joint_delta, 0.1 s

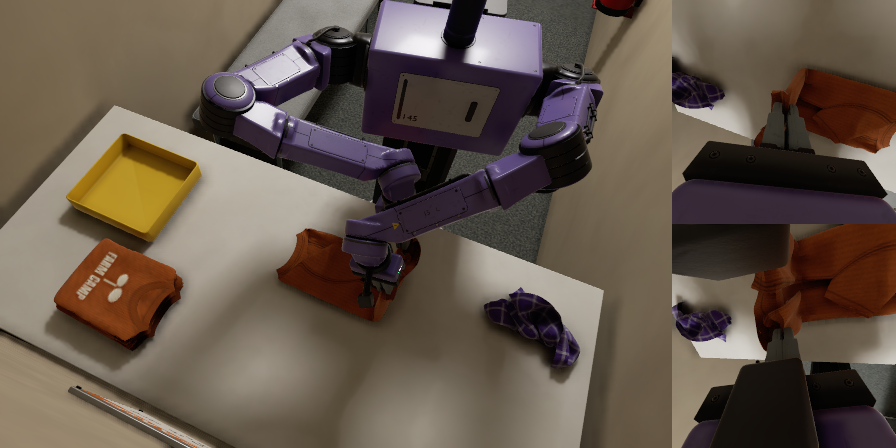R joints 107 36 70 133 -80 -72 132, 359 -23 183, 19 23 -95, -20 -94 -27, 3. L joints 115 -11 55 74 -29 -94 -94, 470 -45 180, -2 28 -96, -20 -94 -27, 8. Torso joints 777. Base. Camera 851 -96 1093, -48 -8 -87, -20 98 2

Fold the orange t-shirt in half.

R497499502497499506492498 L502502496502504497503499 B500500492
